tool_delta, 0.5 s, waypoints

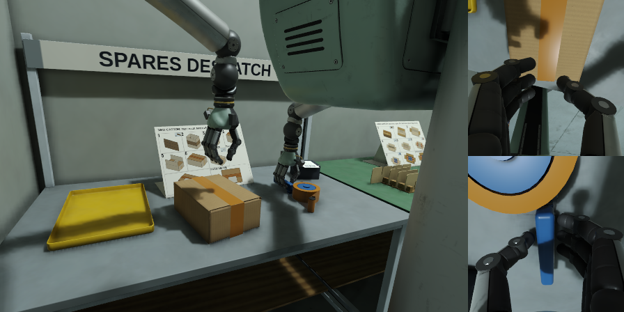R 247 387 1049, -1 100 1, -90 0 -44, 28, tips 0 -24 145, 23 23 146, 0 22 146, -23 21 147. L -27 195 741, 0 100 1, 82 -1 57, 28, tips 0 24 145, 23 -22 147, 0 -22 147, -23 -22 147. Base. Camera 1247, 1 25 97, 100 -3 0

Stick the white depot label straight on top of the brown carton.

R500500486501500500509t500495499i500505501m500504500r500506500 L500500499500500500501t500500500i500499500m500499500r500499500 B499500500
